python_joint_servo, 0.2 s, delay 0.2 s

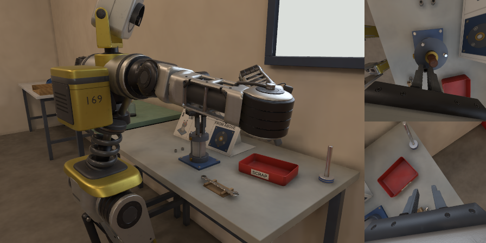R joints -12 82 13 135 -117 87 68, 362 -375 199, 37 -18 -91, -44 -90 0, 32. L joints 71 6 -77 94 -108 101 151, 380 -46 147, 0 0 -100, 92 -40 0, 12. Torso joints 464. Base. Camera -364 -765 473, 64 72 -26, 74 -67 -2
right.servo_j([-0.202, 1.434, 0.228, 2.350, -2.039, 1.526, 1.187])
right.gripper.move(0.032)
left.servo_j([1.240, 0.105, -1.352, 1.648, -1.892, 1.771, 2.637])
left.gripper.move(0.012)
torso.move(0.464)
base.move(0.000, 0.000, 0.000)

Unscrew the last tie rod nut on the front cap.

right.servo_j([-0.201, 1.436, 0.227, 2.350, -2.039, 1.525, 1.188])
left.servo_j([1.226, 0.101, -1.338, 1.650, -1.906, 1.785, 2.818])
left.gripper.move(0.023)
